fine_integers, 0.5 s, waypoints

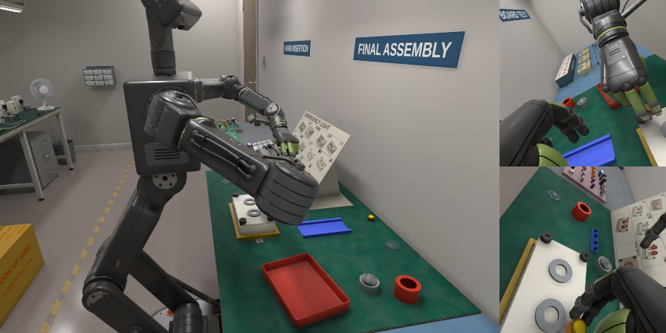R 279 -62 107, 0 -1 -100, 28 96 -1, 15, tips 15 29 124, 24 59 125, 6 60 125, -10 42 56, -22 42 51. L 382 55 176, -7 -34 -94, -14 93 -33, 61, tips 15 -9 125, 23 -85 126, 6 -84 125, -10 -40 66, -22 -39 60. Base. Camera 93 -901 564, 17 92 -37, 98 -18 -1
27922,-6165,10674,-4512,-31079,82,1526,1496,2938,12442,2390,5924,12538,644,6003,12545,-980,4157,5631,-2197,4153,5134,38205,5517,17636,1948,-29973,5212,6056,1525,-893,12456,2344,-8454,12554,593,-8444,12503,-996,-4012,6603,-2157,-3909,5981,0,0,0

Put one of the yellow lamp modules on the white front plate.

26229,-3863,9124,-4426,-31080,95,7,1589,4238,12042,2262,5302,12355,581,5377,12290,-985,4252,5585,-2138,4092,5173,38214,5562,17629,1950,-29967,5217,6077,1537,-874,12456,2340,-8494,12474,590,-8448,12499,-998,-4014,6610,-2133,-3887,5970,4,7,1
